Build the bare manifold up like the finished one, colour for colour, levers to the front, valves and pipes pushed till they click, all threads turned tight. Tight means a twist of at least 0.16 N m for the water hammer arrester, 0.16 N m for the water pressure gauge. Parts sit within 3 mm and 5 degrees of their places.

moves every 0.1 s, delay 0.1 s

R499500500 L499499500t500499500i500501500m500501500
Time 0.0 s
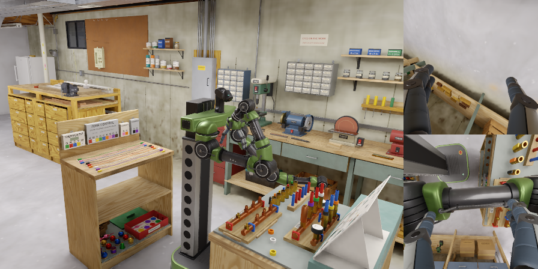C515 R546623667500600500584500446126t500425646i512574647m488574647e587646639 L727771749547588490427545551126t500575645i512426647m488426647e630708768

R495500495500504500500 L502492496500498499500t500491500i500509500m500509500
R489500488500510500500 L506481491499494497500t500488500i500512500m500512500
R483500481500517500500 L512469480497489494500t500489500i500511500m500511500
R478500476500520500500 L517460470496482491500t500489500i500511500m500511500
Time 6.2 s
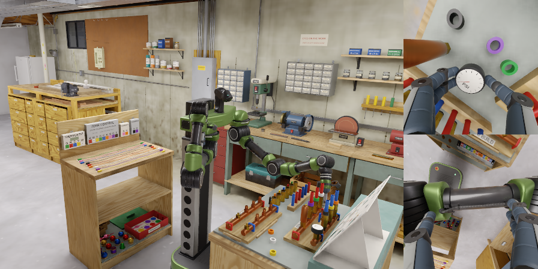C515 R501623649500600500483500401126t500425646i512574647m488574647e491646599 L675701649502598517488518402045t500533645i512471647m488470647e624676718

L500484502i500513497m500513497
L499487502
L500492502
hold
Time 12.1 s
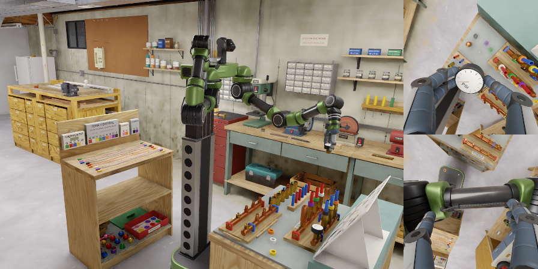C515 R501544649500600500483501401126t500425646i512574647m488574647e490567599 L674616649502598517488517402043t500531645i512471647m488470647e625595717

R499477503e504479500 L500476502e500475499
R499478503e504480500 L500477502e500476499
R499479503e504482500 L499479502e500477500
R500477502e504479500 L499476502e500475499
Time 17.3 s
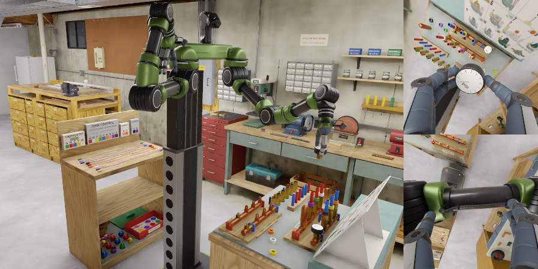C515 R464518590500600500470501404126t500425646i512574647m488574647e447541542 L628598568505598517477518404043t500531645i512471647m488471646e591576643

L453545504500497500500
L453546503
L453546502500498500500
L453546502500498501500
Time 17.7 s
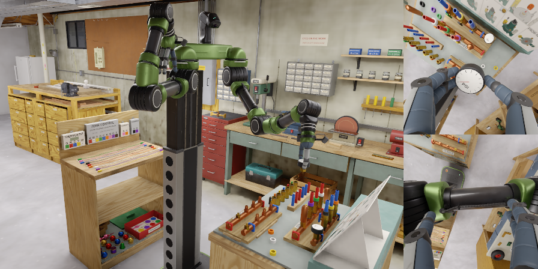C515 R464518591500600500470500404126t500425646i512574647m488574647e447541542 L612614569504598517480518404043t500531645i512471647m488471646e581590648

L453546502500498501500
L453546502500498500500
L453546502500498500500
L452545502500498500500
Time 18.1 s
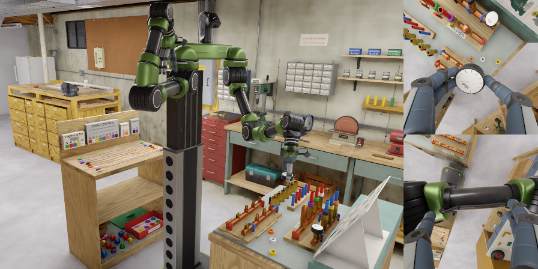C515 R464518590500600500470501404126t500425646i512574647m488574647e447541542 L595631570504598518482518403043t500531645i512471647m488471646e571601654

L453545502499498500500
L453546502499498500500
L453546502500498500500
L453546502500498501500
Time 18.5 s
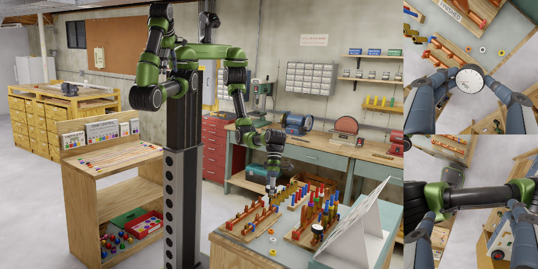C515 R464518590500600500470500404126t500425646i512574647m488574647e447541542 L579647570503598517484517403043t500531645i512471647m488471646e562608660

L453546502500498501500
L456548502499498500500
L461549502499498500500
L472546502499498500500
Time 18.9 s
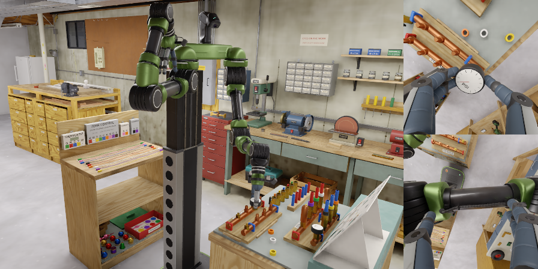C515 R464518590500600500470500404126t500425646i512574647m488574647e447541542 L563664571503598518487518403043t500531645i512471647m488471646e555612664

L483540502
L493527502
L498515502
L500506501
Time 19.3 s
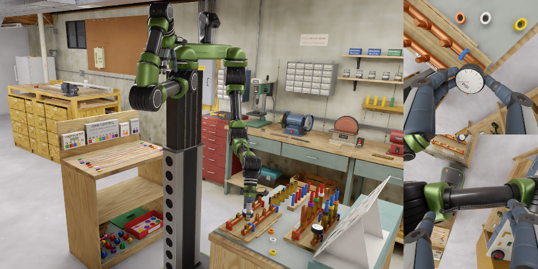C515 R464518590501600500470500404126t500425646i512574647m488574647e447541542 L557677571502598517488518402043t500531645i512471647m488471646e552613666

L500503501
L500502501
L500502502
hold
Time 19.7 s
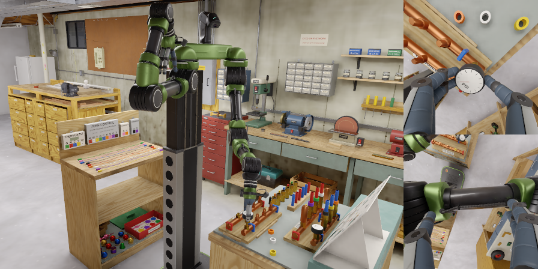C515 R464518590500600500470500404126t500425646i512574647m488574647e447541542 L557679571502598517488517402043t500531645i512471647m488471646e552613665

hold
hold
L500501502499499499500
L500503502
L499504502
